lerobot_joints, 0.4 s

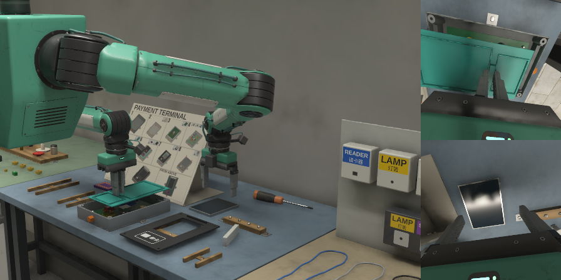R joints 77 34 -104 90 -102 68 -119, 598 -168 70, 0 0 -100, -2 -100 0, 110. L joints 53 23 -91 120 53 -94 7, 352 17 79, 0 1 -100, -100 0 0, 10. Torso joints 784. Base. Camera -654 -1344 638, 70 68 -23, 70 -72 0
{"right_j1.pos": 76.7, "right_j2.pos": 33.5, "right_j3.pos": -104.5, "right_j4.pos": 89.8, "right_j5.pos": -102.1, "right_j6.pos": 68.2, "right_j7.pos": -118.6, "right_grip.pos": 100, "left_j1.pos": 53.5, "left_j2.pos": 22.6, "left_j3.pos": -91.3, "left_j4.pos": 119.8, "left_j5.pos": 52.7, "left_j6.pos": -93.9, "left_j7.pos": 6.5, "left_grip.pos": 9, "t1.pos": 784.1, "forward.pos": 0.0, "left.pos": 0.0, "turn_left.pos": 0.0}

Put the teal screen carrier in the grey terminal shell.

{"right_j1.pos": 76.7, "right_j2.pos": 33.5, "right_j3.pos": -104.5, "right_j4.pos": 89.8, "right_j5.pos": -102.1, "right_j6.pos": 68.2, "right_j7.pos": -118.6, "right_grip.pos": 100, "left_j1.pos": 53.4, "left_j2.pos": 21.2, "left_j3.pos": -92.5, "left_j4.pos": 118.1, "left_j5.pos": 52.0, "left_j6.pos": -92.8, "left_j7.pos": 7.1, "left_grip.pos": 0, "t1.pos": 784.5, "forward.pos": 0.0, "left.pos": 0.0, "turn_left.pos": 0.0}
